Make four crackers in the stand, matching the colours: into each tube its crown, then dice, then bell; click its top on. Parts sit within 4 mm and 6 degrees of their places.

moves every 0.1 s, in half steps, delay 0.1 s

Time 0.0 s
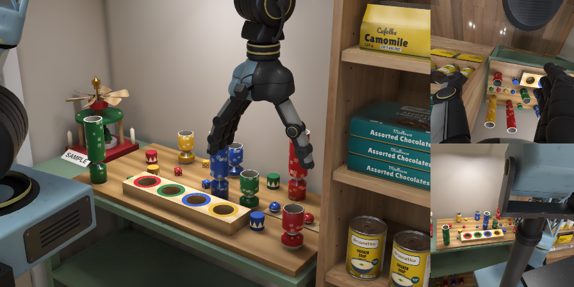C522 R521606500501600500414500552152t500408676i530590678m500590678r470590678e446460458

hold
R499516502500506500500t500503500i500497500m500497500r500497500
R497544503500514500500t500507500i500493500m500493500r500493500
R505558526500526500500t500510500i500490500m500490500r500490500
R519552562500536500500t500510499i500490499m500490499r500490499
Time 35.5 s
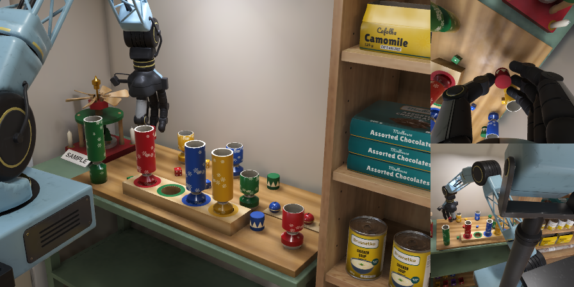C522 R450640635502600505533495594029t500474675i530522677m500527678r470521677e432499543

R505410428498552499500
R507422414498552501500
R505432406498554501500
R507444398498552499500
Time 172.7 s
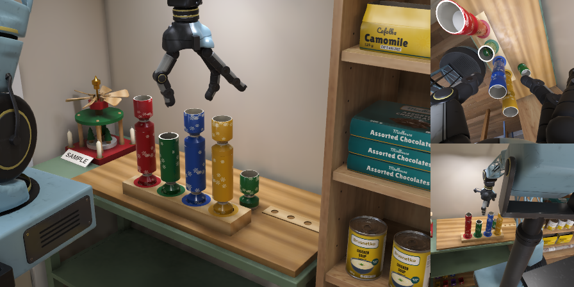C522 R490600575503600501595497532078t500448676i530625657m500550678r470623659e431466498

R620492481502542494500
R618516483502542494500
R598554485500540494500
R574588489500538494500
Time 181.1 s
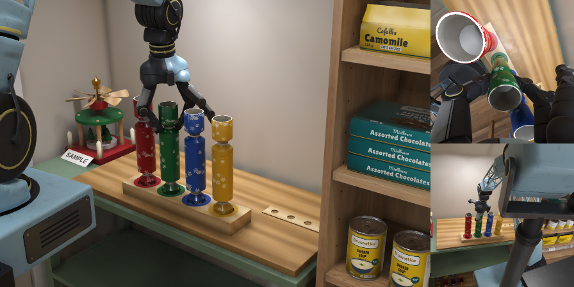C522 R470621578503600509594494533029t500472675i530608669m500525677r470609669e429468504

Rt500505499i500499501m500492498r500499501
R498504499t500504499m500494498r500498501
R498504499499500504500t500501500i500499500m500498500r500499500
R498502499t500499500m500501500r500501499
Ri500501499r500502499
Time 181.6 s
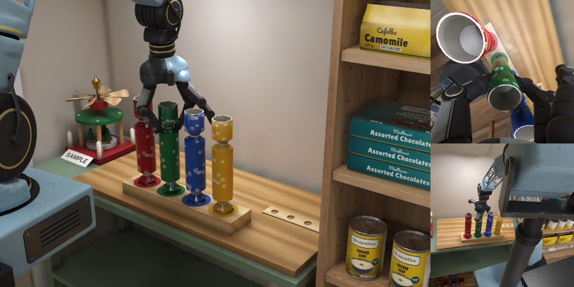C522 R470621578502600509594495533030t500472675i530607670m500525677r470607670e429468504

Rt500499500m500501500
Rt500499500m500501500
Rt500496500m500504501
Rt500491500i500506496m500510501r500505496
Rt500488500i500510493m500516501r500510493
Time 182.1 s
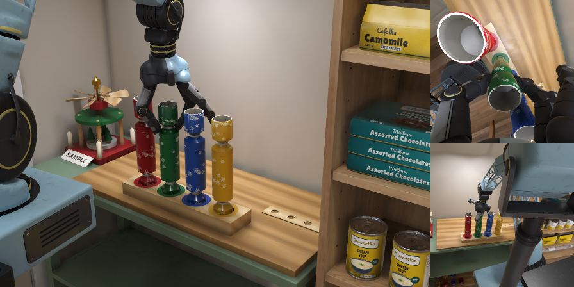C522 R469621578501600509594496533038t500467676i530610668m500528677r470610668e430468504

Rt500488500i500511492m500520501r500512491
Rt500488500i500509493r500510493
Rt500490500i500507495r500506495
R500494500
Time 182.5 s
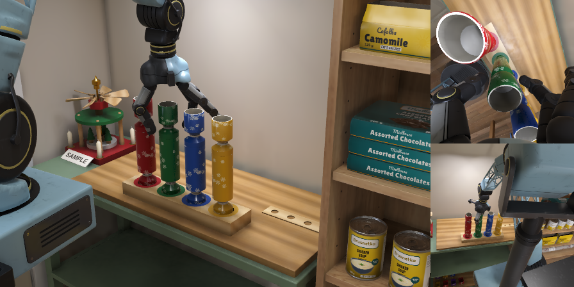C522 R469621578501600509594496533070t500454676i530622659m500547678r470623659e430468504

R500476500t500496500i500502498r500502498
R499452498
R495426490
R489410482
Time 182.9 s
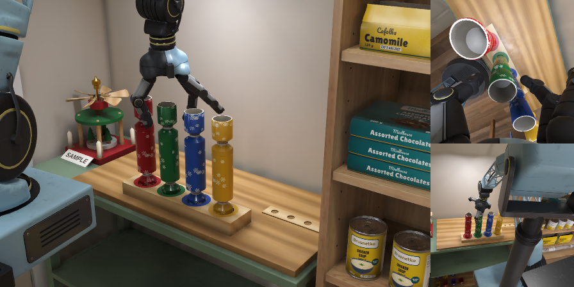C522 R469613577501600509594496533074t500451676i530624657m500548678r470624657e427465498

R480406475
R479412473
R486426483
R494446492
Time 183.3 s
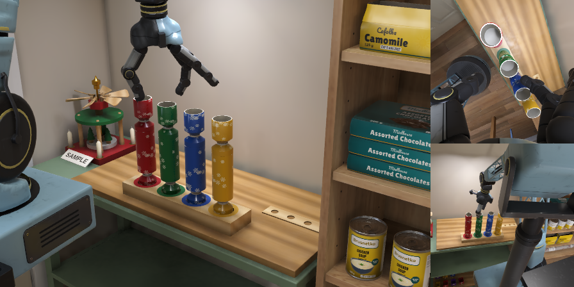C522 R466596573501600510594496533074t500450676i530624657m500548678r470625657e422460486

R500472500
hold
hold
hold
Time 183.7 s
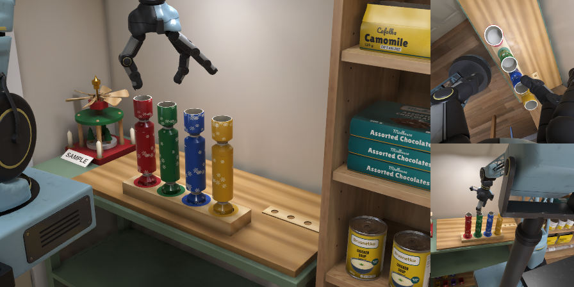C522 R465591572501600509594496533074t500450676i530624657m500548678r470625657e420458481

hold
hold
hold
hold
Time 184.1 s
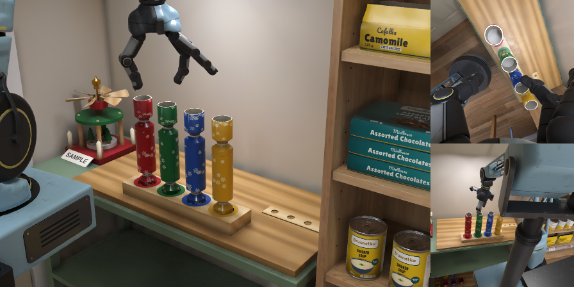C522 R465591572501600509594496533074t500450676i530624657m500548678r470625657e420458481

hold
hold
hold
